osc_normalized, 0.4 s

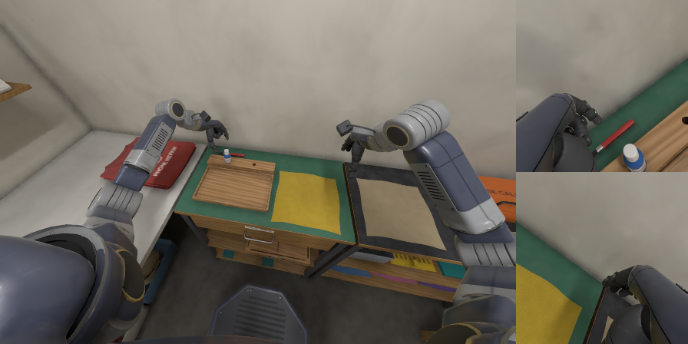R 527 -194 220, 0 0 -100, 100 0 0, 96, tips 15 -12 123, 21 106 124, 4 106 125, -13 107 122, -28 104 102. L 634 270 128, -6 -28 -96, -97 23 -1, 50, tips 15 -2 124, 15 -91 126, 6 -44 75, -10 -40 66, -21 -39 60. Base. Camera 110 14 608, 63 12 -77, 18 -98 0

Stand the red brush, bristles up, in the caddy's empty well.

[0.000, 0.000, 0.000, 0.000, 0.000, 0.000, -1.00, 0.000, 0.000, 0.000, 0.000, 0.000, 0.000, 0.000, 0.000, 0.000, 0.000, 0.000, 0.000, 0.000, 0.000, 0.000, 0.215, 0.089, -0.177, -0.170, 0.028, 0.199, 0.42, 0.000, -0.087, 0.001, 0.000, 0.087, 0.003, 0.000, 0.000, 0.000, 0.000, 0.000, 0.000, 0.000, 0.000, 0.000, 0.000, 0.000, 0.000]
